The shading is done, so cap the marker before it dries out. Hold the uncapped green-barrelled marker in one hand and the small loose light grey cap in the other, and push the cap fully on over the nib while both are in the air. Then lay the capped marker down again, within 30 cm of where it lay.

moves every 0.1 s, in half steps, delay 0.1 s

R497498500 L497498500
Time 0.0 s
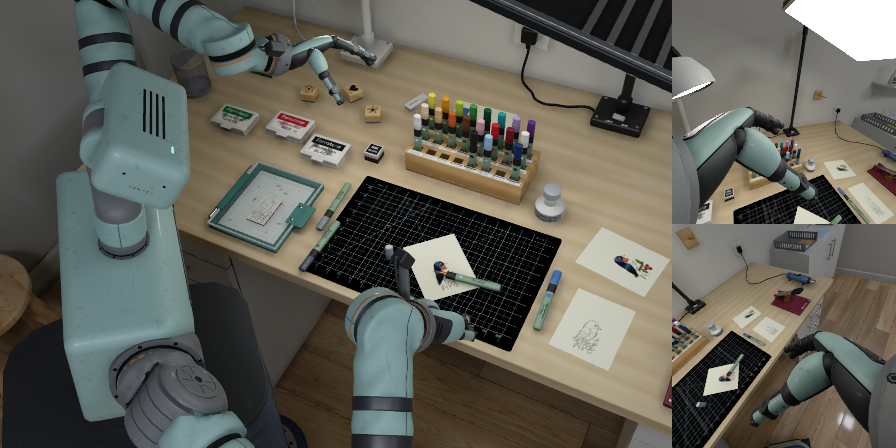C549 R514725397487565575588542479081t513490603i518589604m503590605e483719304 L491695490571560463447511416081t513510603i518411604m503411605e386664527

Rm500499500
Ri498500500m500484499 L497496500
Ri496500500m500463488
Ri496500500m501453468
Ri497500500m502464463
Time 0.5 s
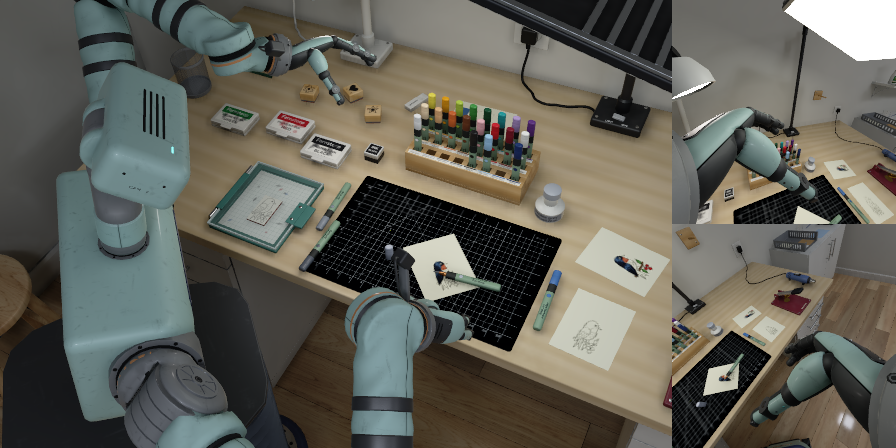C549 R514725397487565575588542479068t513490603i514589604m504553593e483720304 L491695490571560463447511416081t513510603i518411604m503411605e386664527

Rm501484473
Rm501496488
Rm500499494
Rm500500496
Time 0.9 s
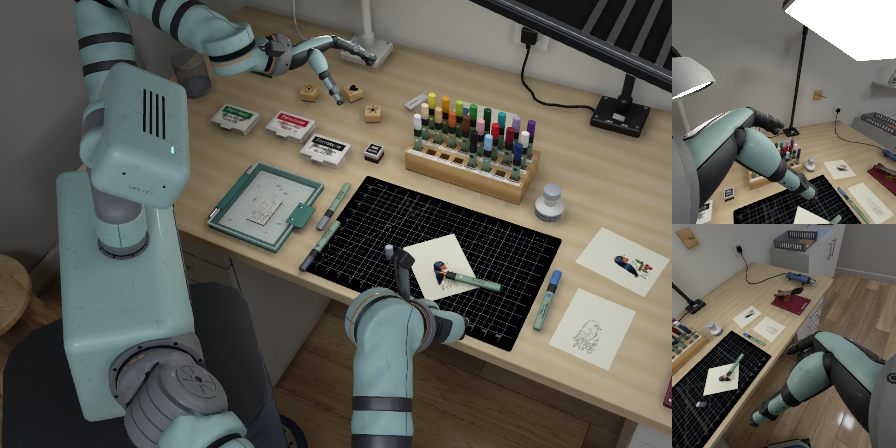C549 R514725397487565575588542479061t513489603i513589604m505537565e483720304 L491695490571560463447511416081t513510603i518411604m503411605e386664527

Rm500500497
R496498508505500506500
R490500520511498515500e508506507
R484502532518496524500e509504513
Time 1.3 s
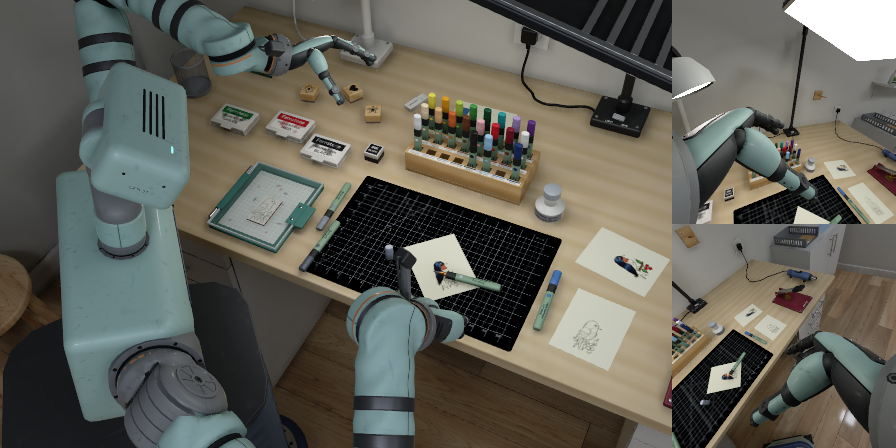C549 R513725399483562577586548481061t513489603i513589604m505537563e484720305 L491695490571560463447511416081t513510603i518411604m503411605e386664527

R477502547525496534500e513510515
R473498557530498545500e517514520
R469492565535500558500e519516523
R466484572539502570500e521518529
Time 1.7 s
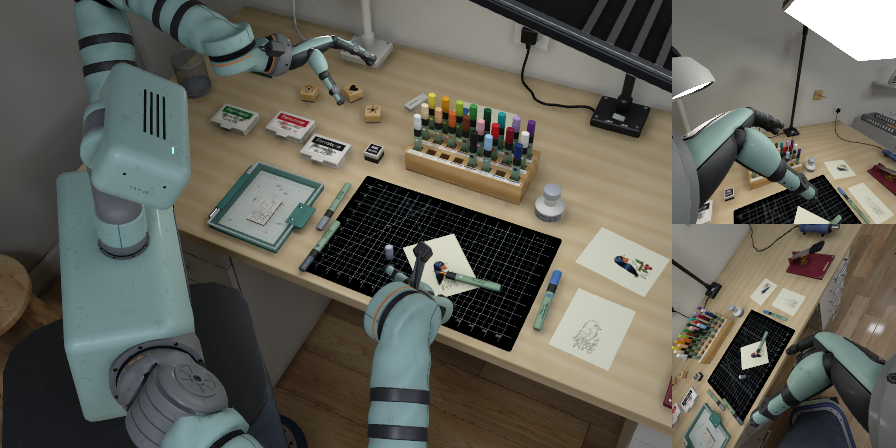C549 R507724412465534587564577496061t513489603i513589604m505537562e488722309 L491695490571560463447511416081t513510603i518411604m503411605e386664527

R468476578542506584500e523520535
R475466581541510596500e524520539
R488460581539514608500e526518545
R505460581535518618500e527518550
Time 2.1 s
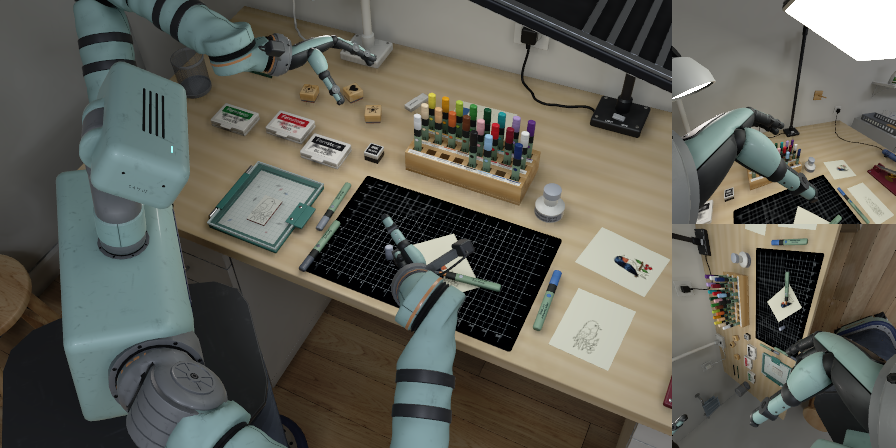C549 R502716430468479592498598522061t513489603i513589604m505537562e494726318 L491695490571560464447511416081t513510603i518411604m503411605e386664527

R525466581526522627500e526518553
R545478581518526636500e525514558
R562502581510530642500e524512559
R572530578501532643500e521510562
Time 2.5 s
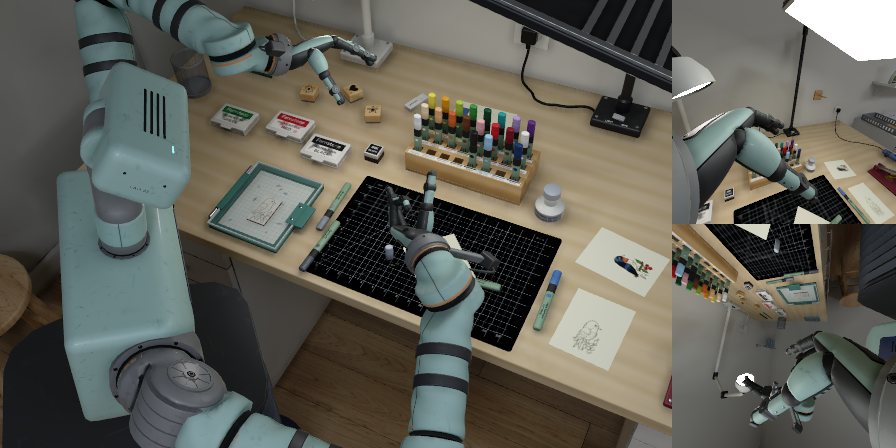C549 R514712448523459588423548542061t513489603i513589604m505537562e499729331 L491695490571560464448511416081t513510603i518411604m503411605e386664527

R577560575493534642500e519508563
R573588568486538637500e516504563
R563614558482540630500
R548628544477542624500
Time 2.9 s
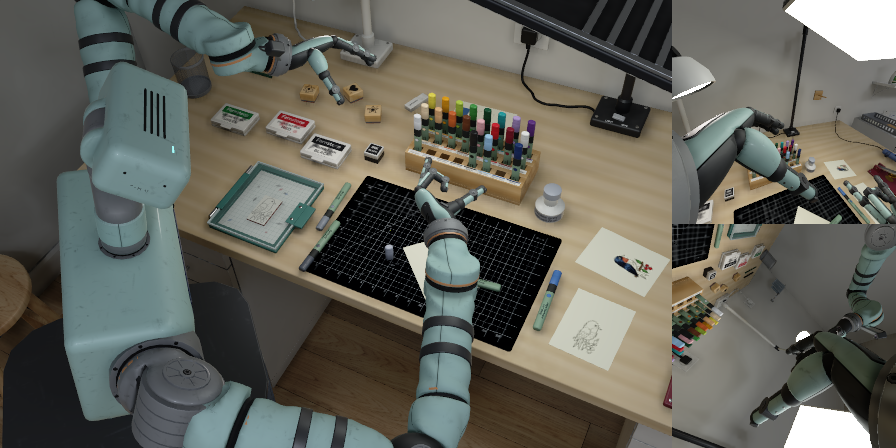C549 R531732464563517576430468564061t513489603i513589604m505537562e503730344 L491695490571560464448511416081t513510603i518411604m503411605e386664527

R531634532473544612500
R516632518472546600500e506496552
R502622503471546586500
R492610493470542574500
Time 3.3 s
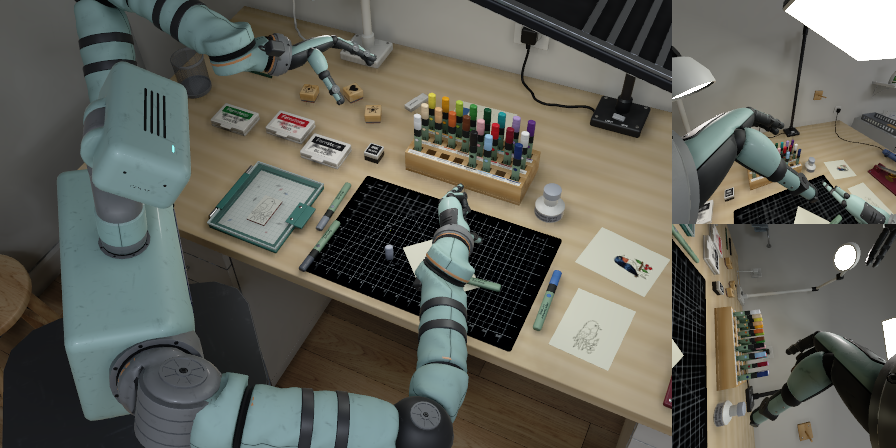C549 R535764468547575547491451587061t513489603i513589604m505537562e504730356 L491695490571560463447511416081t513510603i518411604m503411605e386664527

R489592488473538562500
R487572485477532547500e500490534
R487554485480526534500e500488527
R488536487486520525500e501492522
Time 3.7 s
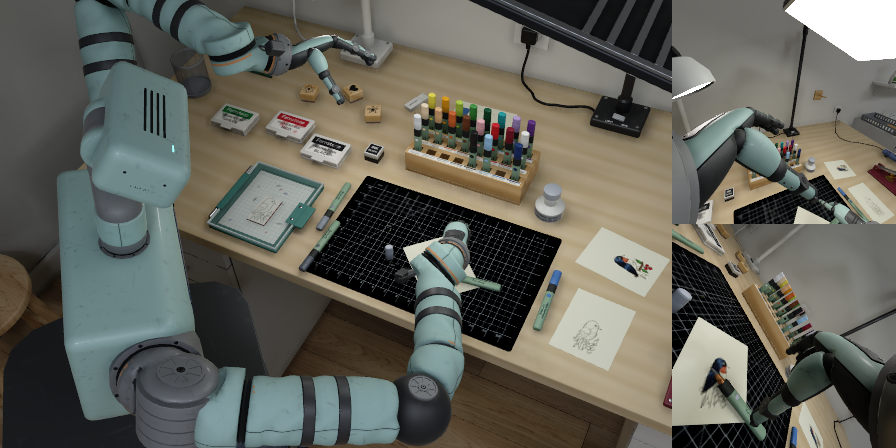C549 R532782464522595522529471591061t513489603i513589604m505537562e504728362 L491695490571560463447511416081t513510603i518411604m503411605e386664527

R493520490492512516500
R496506495
R496498498498500501500
hold
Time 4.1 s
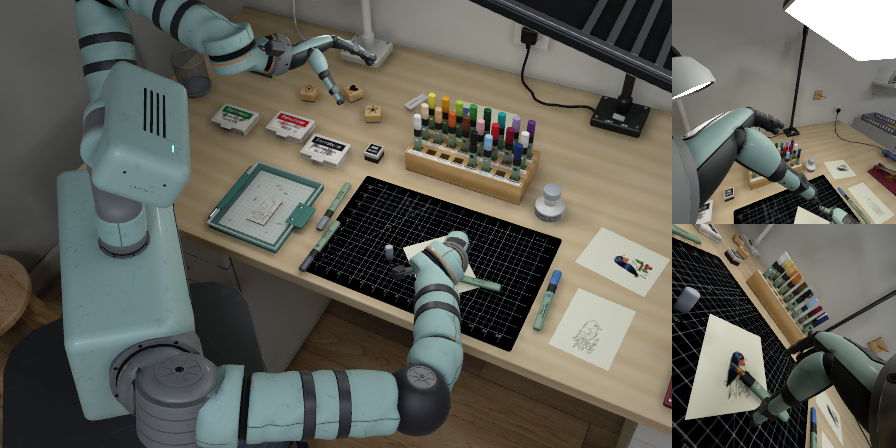C549 R531786463516597518536478590061t513489603i513589604m505537562e504728364 L491695490571560463447511416081t513510603i518411604m503411605e386664527

hold
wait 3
R498494497
hold
R498496497
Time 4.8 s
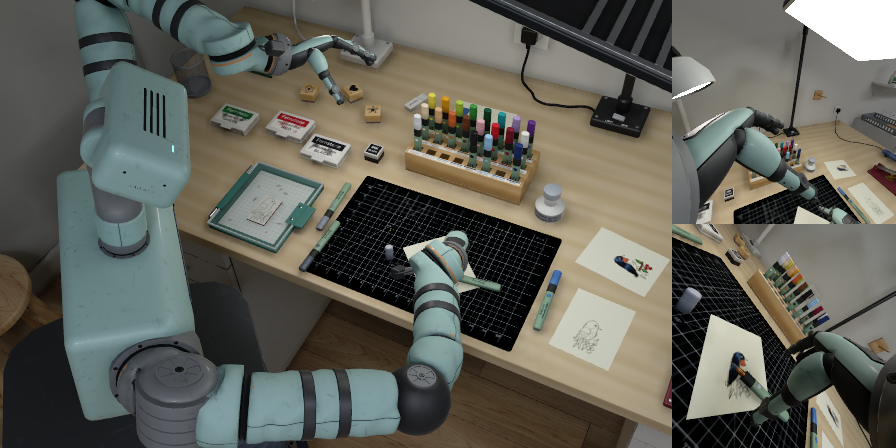C549 R531785463516597517536478591061t513489603i513589604m505537562e504727364 L491695490571560463447511416081t513510603i518411604m503411605e386664527

hold
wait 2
L498506501494500502500
L499524508480498507500
L499550516461496514500e506530525
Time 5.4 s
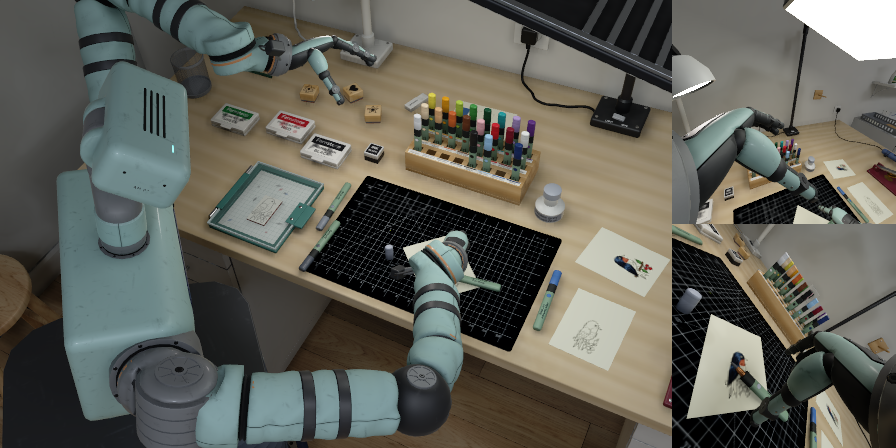C549 R531785463516597517536478591061t513489603i513589604m505537562e505727364 L491697491570559461447507415081t513510603i518411604m503411605e386666529

L499576518440492519500e506546535
L495596516421488524500e508566544
L490614510403482529500e507586550
L484628499387476536500e504604549
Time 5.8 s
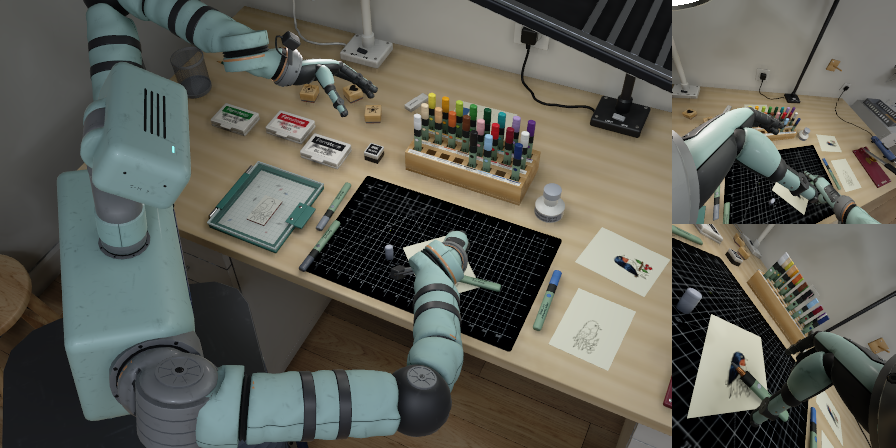C549 R531785463516597517536478591061t513489603i513589604m505537562e505727364 L491715494566543438457455422081t513510603i518411604m503411605e387682539

L477638485371470540500e495622544
L470640470360462546500e489636533
L472626459353452551500e484648519
L501556454345444542500e496636505
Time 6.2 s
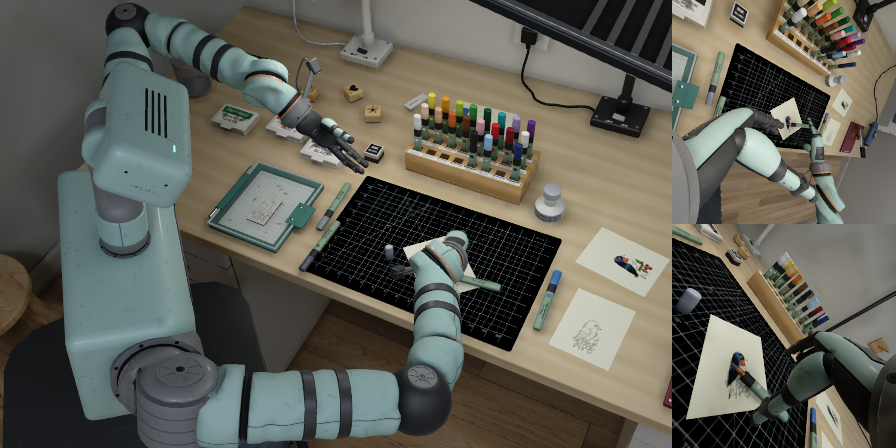C549 R531785463516597517536478591061t513489603i513589604m505537562e505728363 L487745490578496437494400499081t513510603i518411604m503410605e385712546

L536484471339436534500e509610496
L554466495336434536500e520598490
L554484513338438540500e528592484
L545514521344440545500e533586478
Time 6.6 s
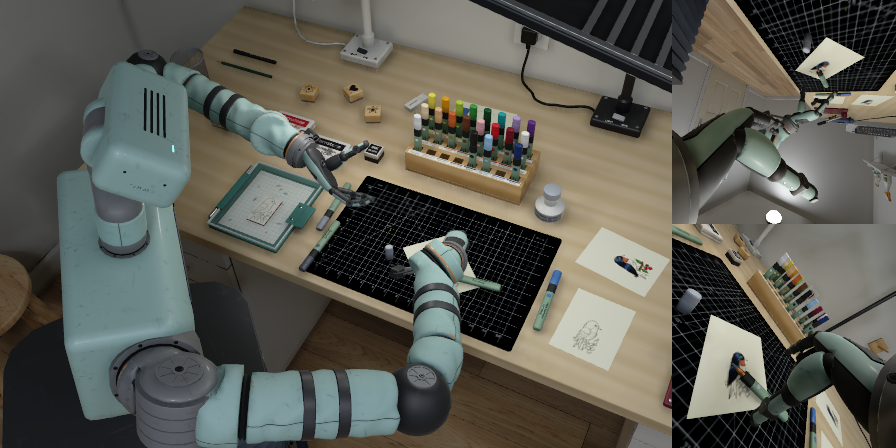C549 R531785463516597517536478591061t513489603i513589604m505537562e505727364 L495745488598483504490468594081t513510603i518411604m503410605e389734544

L536542516353444546500e535582474
L525564504366450547500e539574472
R498496497 L513574488381456548500e538564470
L501578472400460546500e538554470
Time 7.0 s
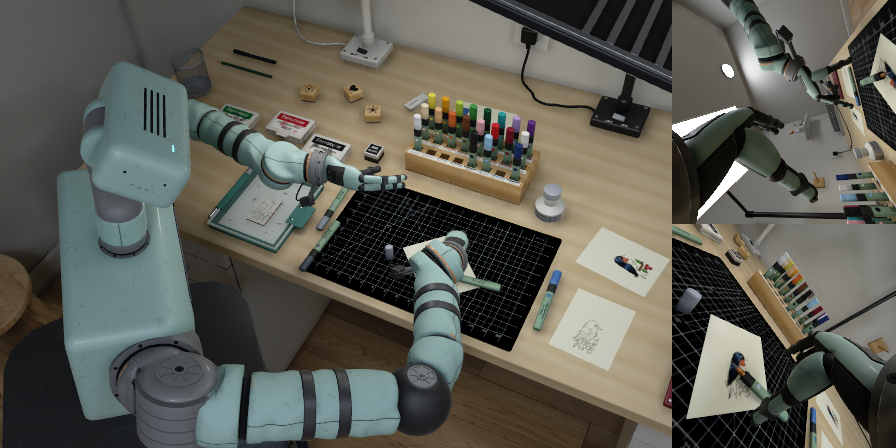C549 R531785463516597517536478591061t513489603i513589604m505537562e505728364 L502760492584544531447555564081t513510603i518411604m503410605e396751538

L493572463418466543500e537542473
L488562459436472537500e532534476
L486548463454478532500e527526480
L489532471468486524500e521518485
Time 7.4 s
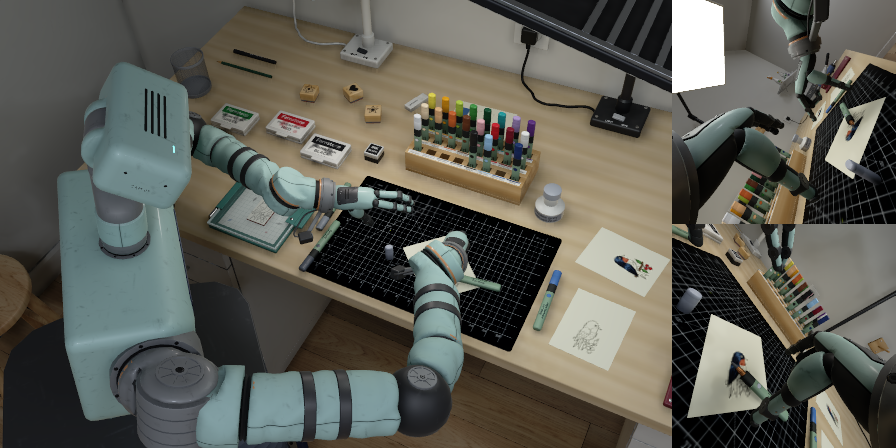C549 R531785463516597517536478591061t513489603i513589604m505537562e505727363 L500777483558581511419557512081t513510603i518411604m503410605e402759532

L491518482481492514500e513510491
L496504491e508502497
hold
L499496498500500500500
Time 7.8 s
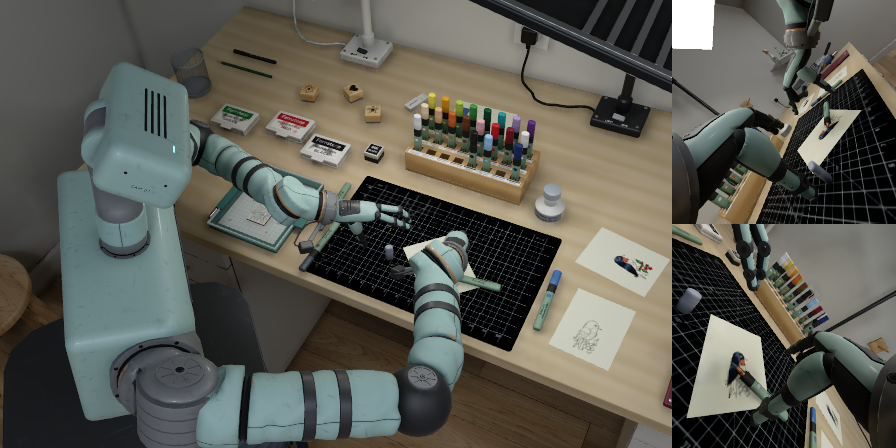C549 R531785463516597517536478591061t513489603i513589604m505537562e505727363 L498781480550587504413550501081t513510603i518411604m503410605e403760531

hold
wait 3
L496494498
hold
L499494498
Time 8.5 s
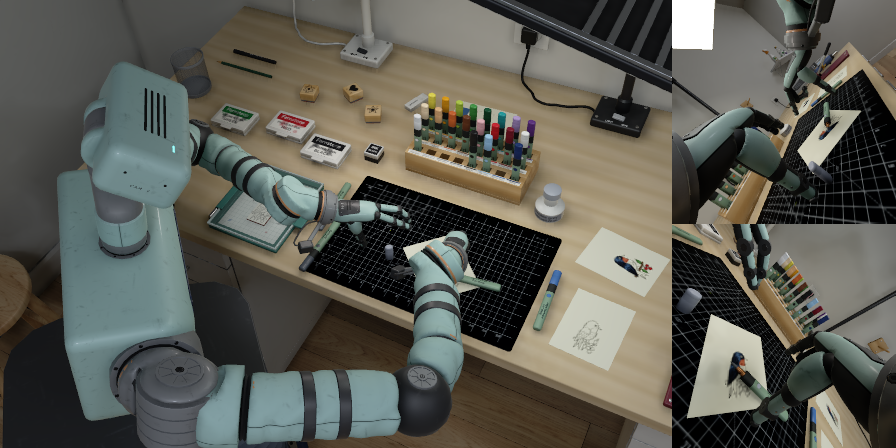C549 R531785463516597517536478591061t513489603i513589604m505537562e505727363 L498781480550587504413550501081t513510603i518411604m503410605e403760531

hold
hold
R499502498497500502500t500504501i500496501 L500502497501500504500t500496501i500504501m500504500
R500506500494500505500t500508501i500491500 L500506497500500507500t500490501i500510501m500510500
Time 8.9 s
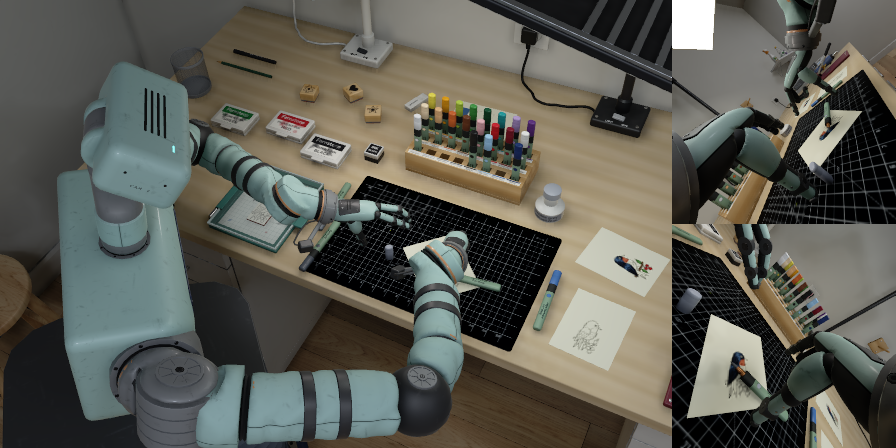C549 R531786463516597516536479591059t513490603i513588604m505537562e505727364 L498781480549587504413549501081t513510604i518412605m503411605e404760531

R501512502490502510500t500511496i500488494 L502510499500498510500t500489501i500512501m500512500
R502518503488502511500t500513490i500486487 L504514499499498513500t500487500i500512500m500512500
R502522503488500511500t500512487i500489488 L504516499498498514500t500489500i500511500m500512500
R502522503488500511500t500510490i500490493 L503516498498498511500t500489500i500511500m500512500
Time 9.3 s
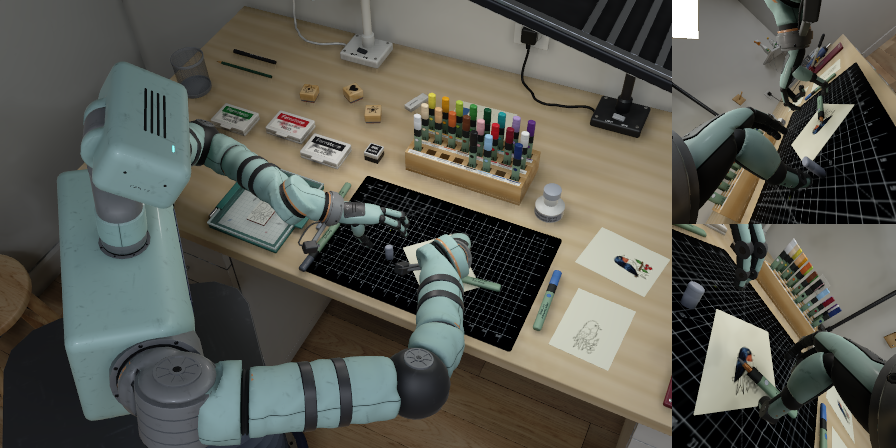C549 R532790463508599508538490592034t513506596i513570594m505537562e504725370 L499785480541591504409541499055t513495605i518427606m503426605e407760531

R500522503490500510500t501511494i501490497 L503516498499500508500t500489500i500510500m500512500
R500524500492500509500t501510497i501494499 L502516499499500508500t500490499i500504499m500502499
R500522500494500505500t501506499i501495500 L500516497t500500499i500502500m500501500
R499518498497500502500t500502500 L500514497500500503500t500498500i500502500m500502500
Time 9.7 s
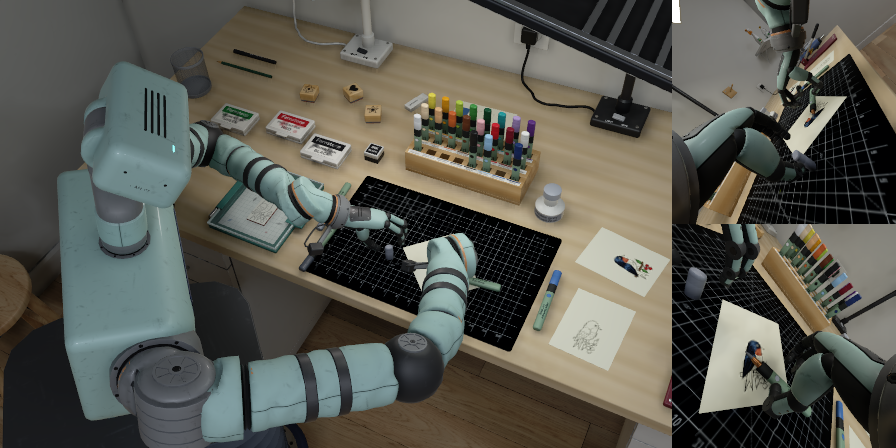C549 R532796464501600501538498592019t514517590i514561591m505537562e503727376 L500790480535594503406535498037t513484604i518436605m503434605e408761530

R499516498498500501500 L499512498t501490499i500509499m500505500
R499514498t500501500 L499510498501500502500t500499500i500502500m500502500
R498508497t500499500i500499500 L499506498t500494499i500504499m500503499
R498506497t500502499i500496498m500500499 L499502498t499504500i500497500m500500501
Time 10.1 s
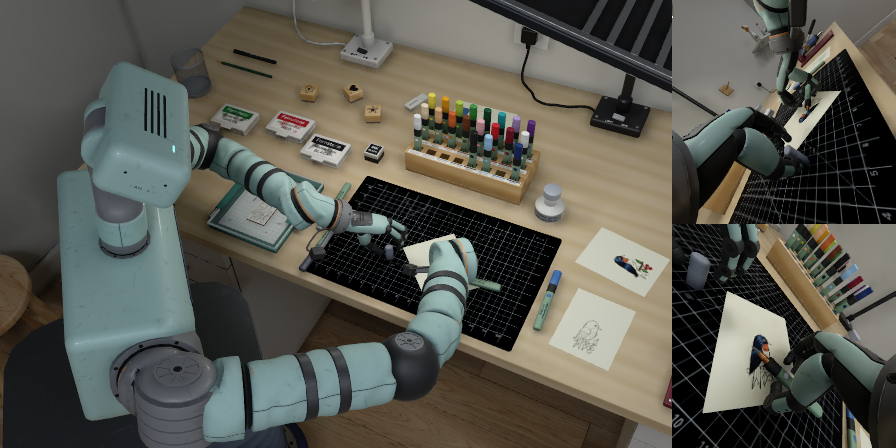C549 R532800464501600500538499592017t514518591i514559592m505537562e502729377 L500793480534594503406534499029t513481604i518440605m504438605e408762529

R499504498t500501500i500499500m501500500 L499502498m500500501
R499502498i500501500m500500501 L499502498t500503501i500497501
Rm500500501
R498500497498500501500i499503501 Lm500500499
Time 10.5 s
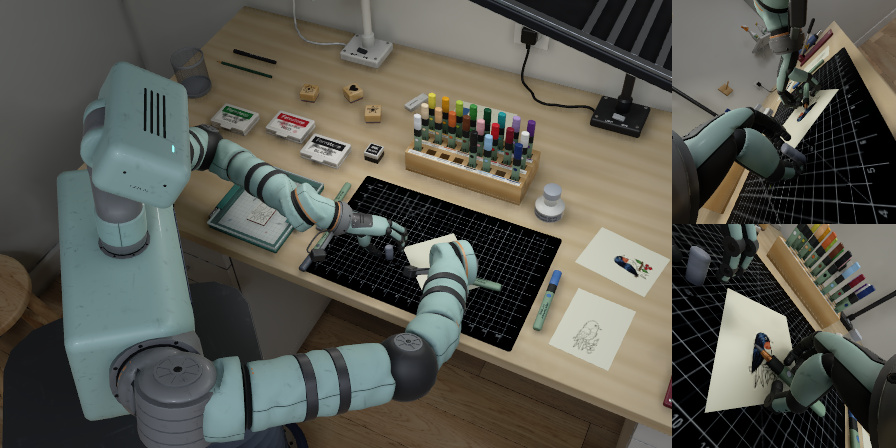C549 R532801464501600501538499592015t514519590i514558591m505537563e502730377 L500793480534594503406534499033t513483604i518438605m504438606e408762529

Rt500501501
hold
Rt500502500i500499501 Lt500497500i500504500m500503500
Rt501505500i501496501 Lt500494500i500506500m500504501
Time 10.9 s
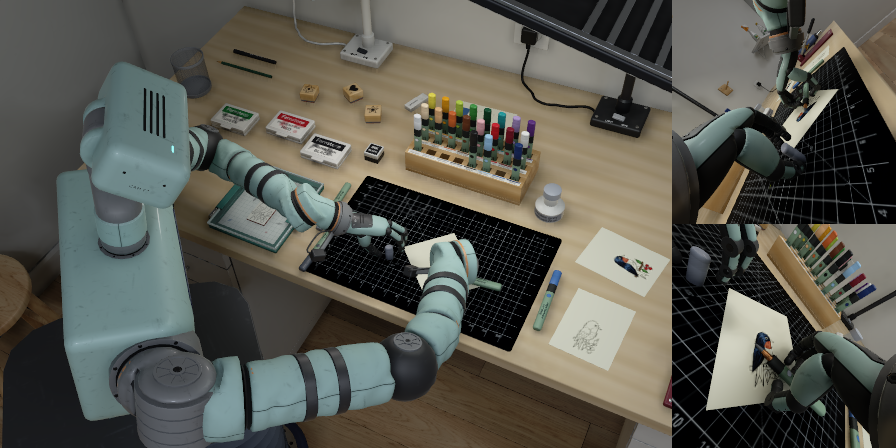C549 R532801464500600500538500592015t514520591i514558591m505537563e501730378 L500794480534594503406534499032t513483605i518439606m504438605e408762529

Li500506500m500504501
R496502498i500496501 Lt500495500i500506500m500505500
Ri500496501 Lt500495500i500506500m500506500
Rt500502500i500496501 Li500506500m500506500
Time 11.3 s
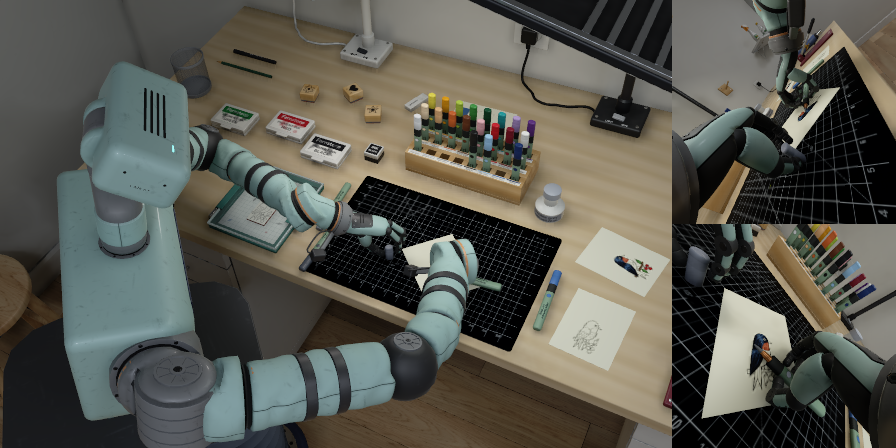C549 R532801464500600500538500592008t515525590i515554591m505537563e501730378 L500794480534594503406534499018t513476605i518446606m504445606e408762529

Rt500502500i501495500 Lt500495500i500506500m500506500
Rt500503500i501495500 Lt500495500i500507500m500506500
Rt500501499i500498499m500500499 Lt499500500i500507500
Rt501506497i501493497m500500497 Lt500492497i500506497m500503498
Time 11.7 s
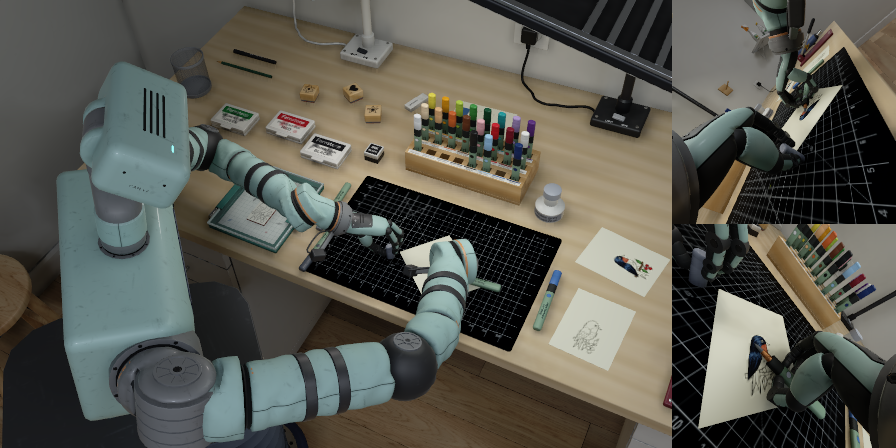C549 R532801464500600500538500592006t515525591i515551591m505537563e501730378 L500793480534594503406534499011t513474605i518452607m503450606e408762529

Rt501511494i502489494 Lt501484494i499510495m500505497
Rt501512495i502489495m500500497 Lt503476490i499512493m500506496
Rm500500497
Lt503479492i499512495m501507497
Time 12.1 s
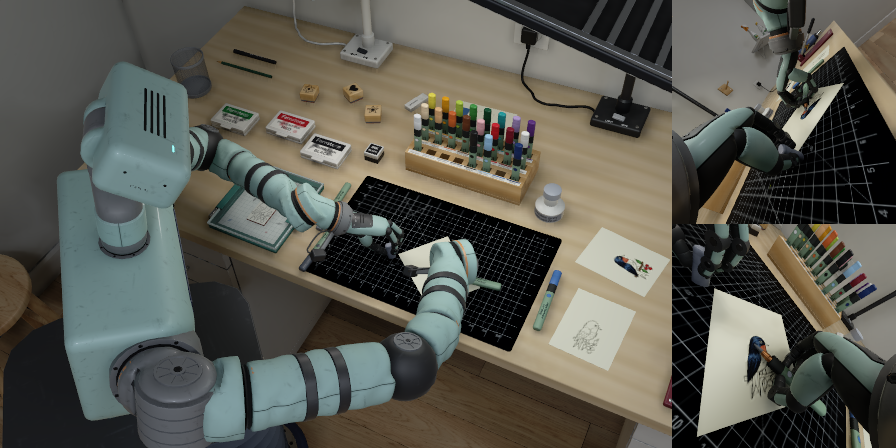C549 R532801464500600500538500592004t514527590i516550590m505537559e501730378 L500794480534594503406534499004t513469603i518456604m503449605e408762529

Rm500500497
Rt502512495i502489495 Lt502483493
hold
R498498497m500500498 L499496498
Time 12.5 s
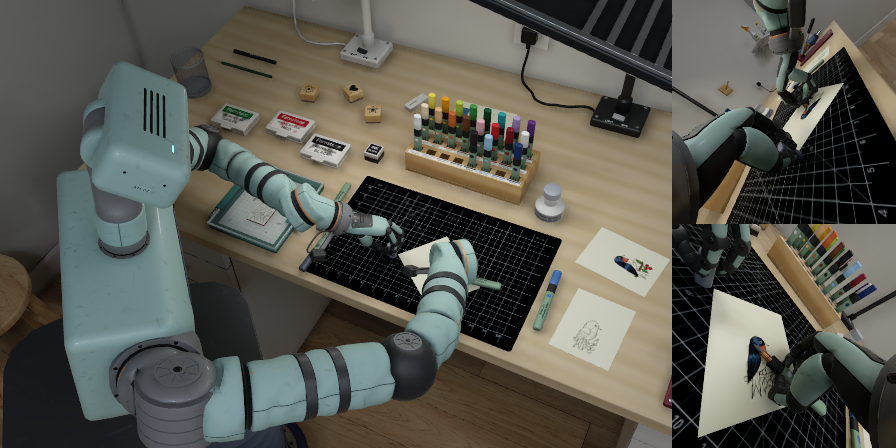C549 R532801464500600500538500592004t514527590i516550591m505537556e501730378 L500794480534594503406534499003t512468603i519457604m503447606e408762529

R496488495503502500500 L499488498
R496476495504504502500 L500478497497500500500
R494464495508510504500m500501498 L502464499492498499500e511482512
R491456494516518508500 L506452501489498498500e512476516
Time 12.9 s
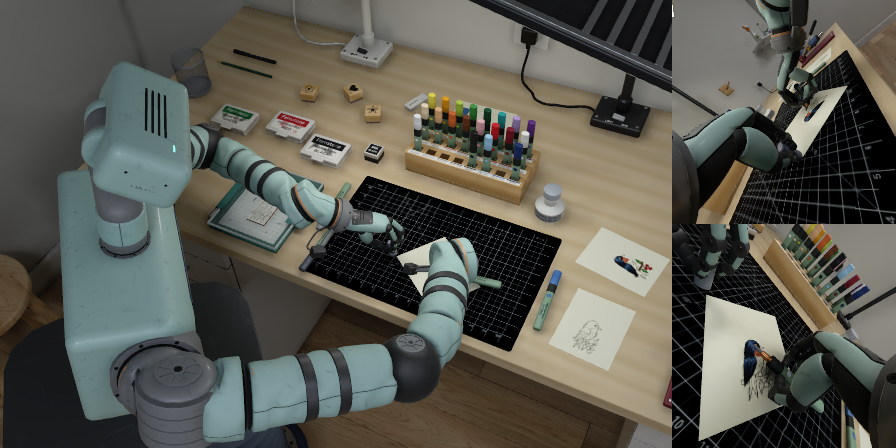C549 R532797464498600503542498591004t514527590i517550591m505537554e503728375 L500789480534594500406534497003t512468603i519457604m503447606e409760530

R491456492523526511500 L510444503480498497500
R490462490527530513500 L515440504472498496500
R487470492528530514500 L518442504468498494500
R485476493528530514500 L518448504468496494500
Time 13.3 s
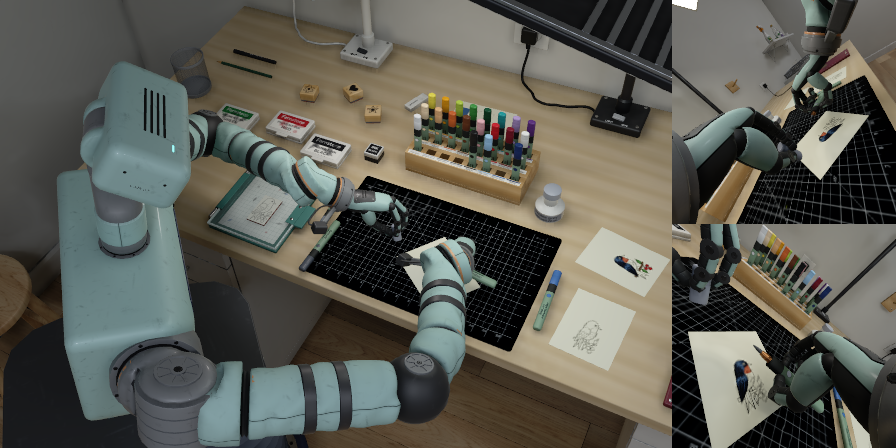C549 R530789463492597523561486578004t514527590i517550591m505538553e504728365 L503777480537591483407536489003t512468603i519457604m503447606e409755534

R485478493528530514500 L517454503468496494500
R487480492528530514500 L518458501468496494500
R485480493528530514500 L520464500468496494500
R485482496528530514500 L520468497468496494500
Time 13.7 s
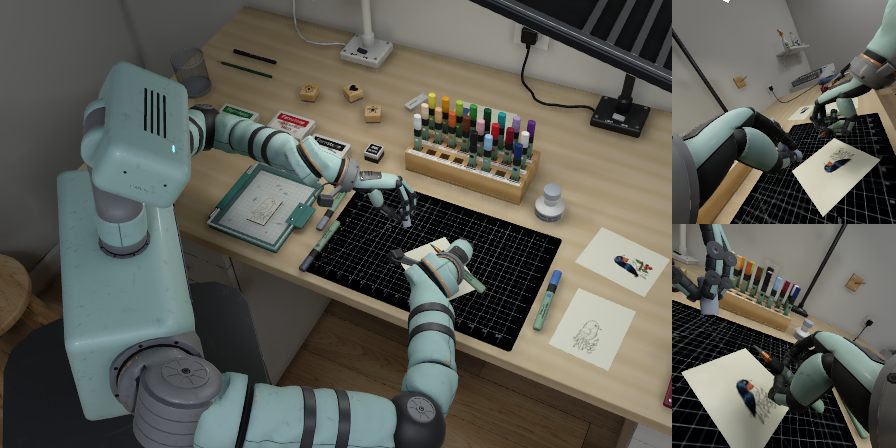C549 R527784463490589545579480558004t514527590i517550591m505538553e501740357 L508768480542583462409535477000t511462601i519459603m504454604e409754535

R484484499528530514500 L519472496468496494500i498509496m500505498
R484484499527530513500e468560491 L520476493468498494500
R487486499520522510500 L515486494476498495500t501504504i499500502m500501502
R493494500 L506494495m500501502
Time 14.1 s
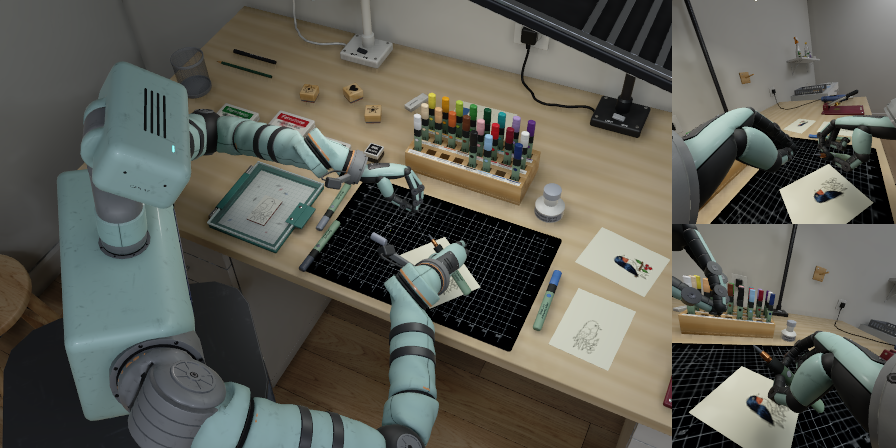C549 R524780463493578563591479536004t514527590i517550591m505538553e495752354 L513763479546570446411532467000t511463602i517458605m504456604e410756533

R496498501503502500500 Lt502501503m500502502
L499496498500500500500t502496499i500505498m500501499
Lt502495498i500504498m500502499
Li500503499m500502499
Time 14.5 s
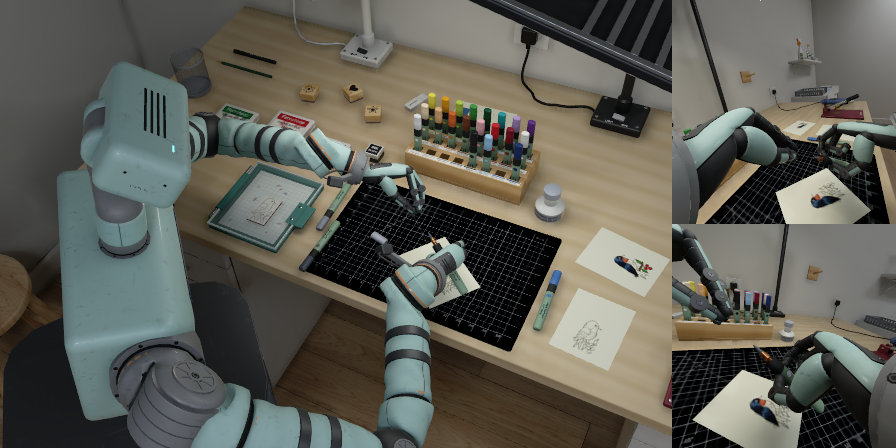C549 R524780464493577564591479535004t514527590i517550591m505538553e494753354 L513763479546570445411532467000t511465604i518458605m504457605e410757533

Lt502496499i500502500
R499496498 Lt501503501i500493502m500503498
Lt500520503i500478503m501511484
Lt499532502i499462501m501510468
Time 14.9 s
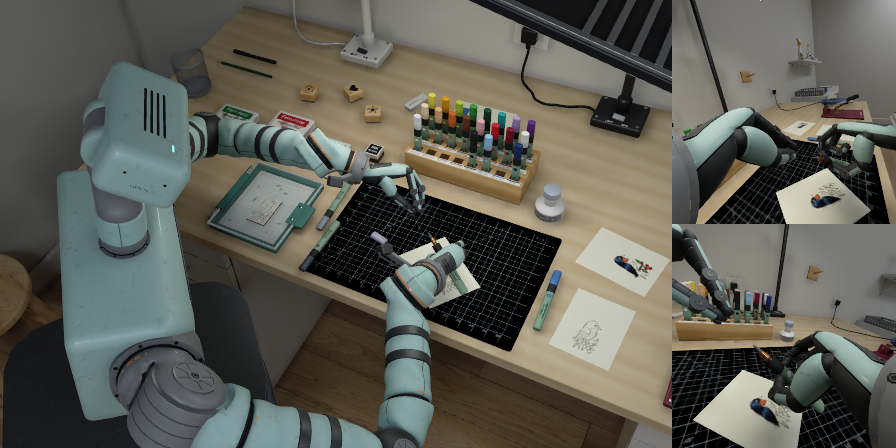C549 R524780464493577564591479535004t514527590i517550591m505538553e494753354 L513763479546570445411532467000t512469605i518452607m504461601e410757533

Lt501535500i496461498m501504465
Lt502528497m501496475
Lt502518496i496485496
hold
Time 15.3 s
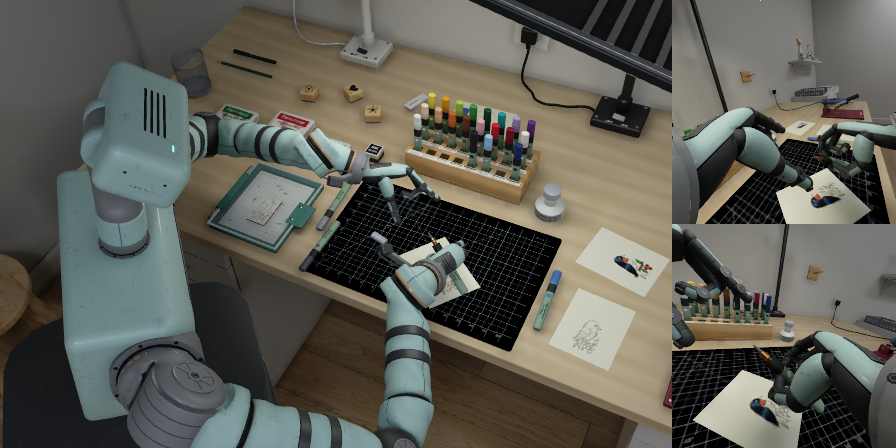C549 R524780464493577564591479535004t514527590i517550591m505538553e494753354 L513763479546570445411532467053t513506605i514415605m505464564e410757533

Lm500499498
hold
Lt500494501i500502501
R499496496 L493486500505496504500t500490499i500508501
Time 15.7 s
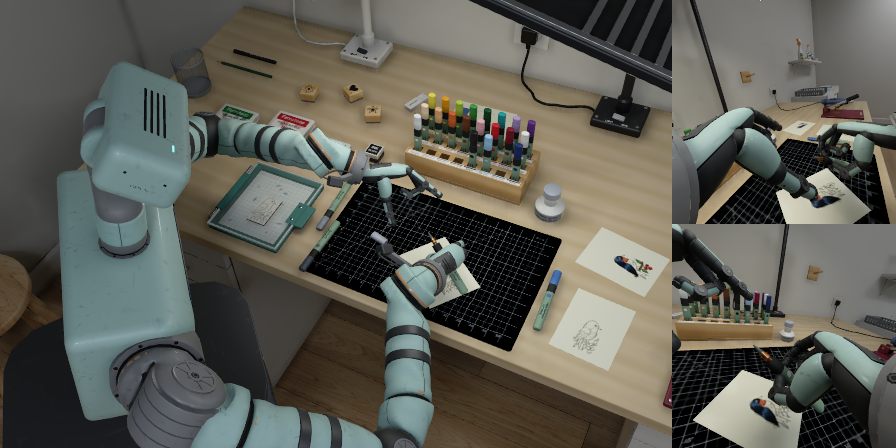C549 R524780464493577563591479535004t514527590i517550591m505538553e494753354 L513763479546570445411532467059t513509603i513412604m505463562e410757533

R500494493 L488478504510490510500t500487494i500511496
R500494490 L482486506515484517500t500486487i500512491
R502494489 L474498509522478523500t500490488i500511487
R501492487 L468510514529472529500t500490492i500510490
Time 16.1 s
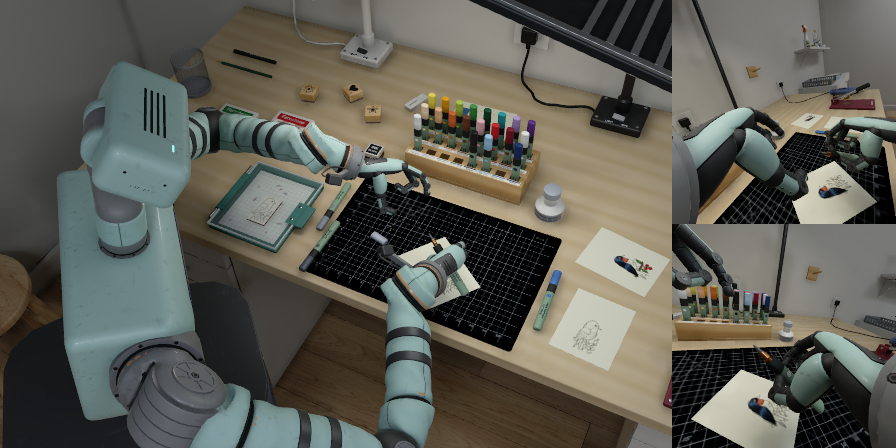C549 R524780462493577564591479535004t514527590i517550591m505538553e495752352 L509761481542581459412526460033t514492594i513428597m505463562e413754534

R502492486 L466522515532468531500t500491497i500510495
R502492486 L465530516534468532500
R502492486 L465534516534468532500t500495499i500501499
R501492484 L467542516532466534500t500502500i500502500
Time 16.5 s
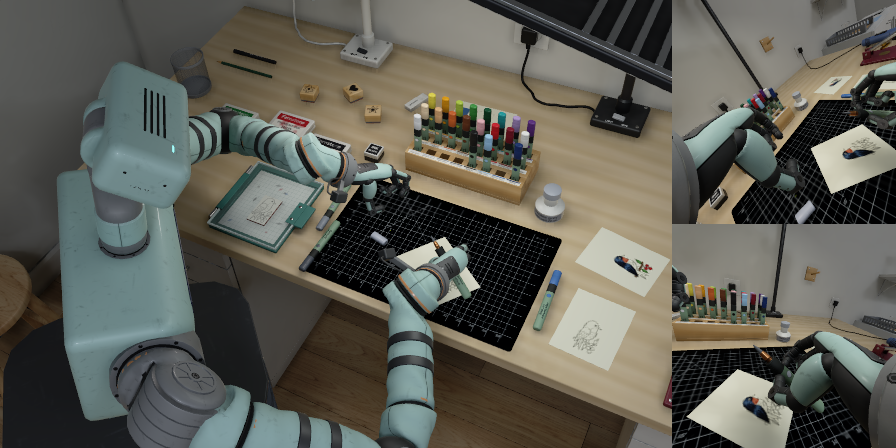C549 R525779459493577564591479535004t514527590i517550591m505538553e495751350 L501769486528596490419517444020t513483591i513437591m505463562e422755530

R501492484 L467548516532466534500t500499500i500504500
R502492489 L472548513529472529500
R501492492 L477546509524480522500t500497500
R500494493 L484540505516486515500t500498499i500504499
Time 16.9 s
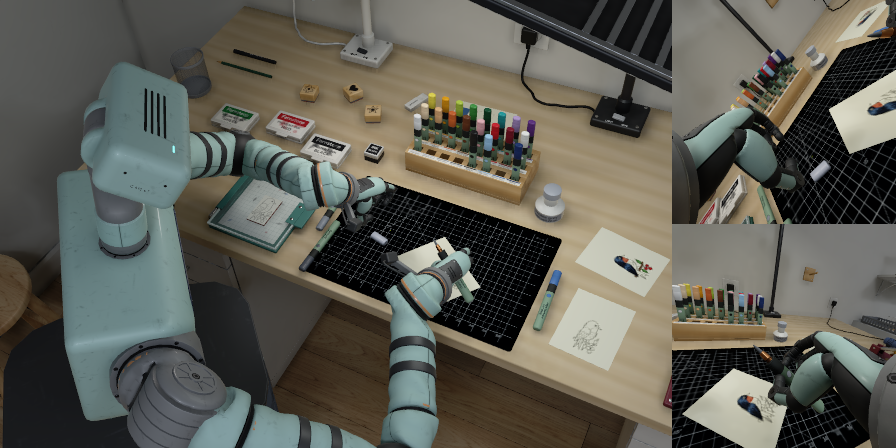C549 R526778457493577564591479535004t514527590i517550591m505538553e495750347 L495780491507599514429514431018t513482591i514441592m505463562e426764520

L490530503509492508500t501493498i501508497m500500497
R498496497 L494518502t500501500i500500499m500501500
L497506500501498502500t500501501i499497501m500500501
Lt500502501i499495502
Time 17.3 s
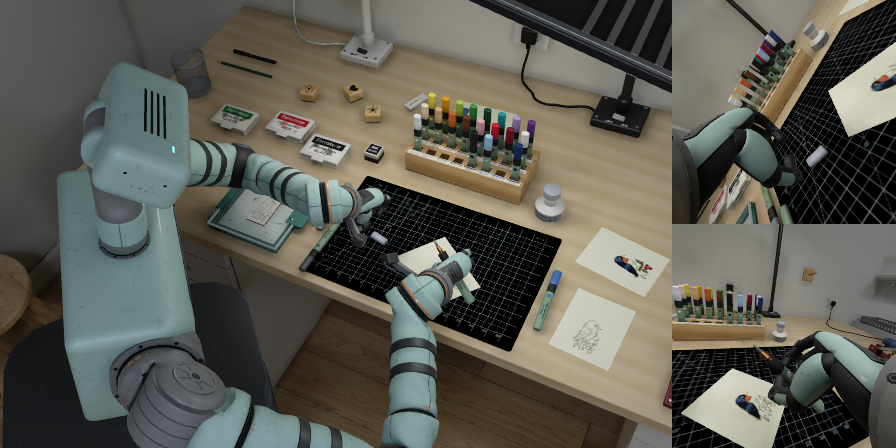C549 R526777456493577564591479535004t514527590i517550591m505538553e495750347 L493785491502598518431514429014t514480590i514443590m505464562e426767518

hold
hold
L500506500499500506500e509490506
L503518500498500511500
